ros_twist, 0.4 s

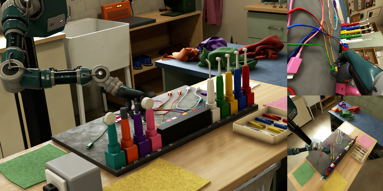R 619 -251 56, 42 -39 -82, 73 68 4, 3, tips 15 34 124, 16 59 125, 7 44 64, -10 42 57, -22 42 52. Base. Camera 1320 -1635 710, -42 84 -34, 91 41 -8

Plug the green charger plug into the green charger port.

twist: {linear: {x: 0.135, y: 0.103, z: 0.070}, angular: {x: 0.04, y: -0.05, z: 0.51}}
gripper: {position: 0.000}
thumb: {thumb_x: 0.000, thumb_y: 0.000, thumb_z: 0.000}
index: {index_x: 0.000, index_y: 0.000, index_z: 0.000}
middle: {middle_x: 0.000, middle_y: 0.003, middle_z: -0.001}
ring: {ring_x: -0.001, ring_y: 0.003, ring_z: -0.002}
little: {little_x: 0.000, little_y: 0.000, little_z: 0.000}
cmd_vel: {linear: {x: 0.000, y: 0.000}, angular: {z: 0.000}}
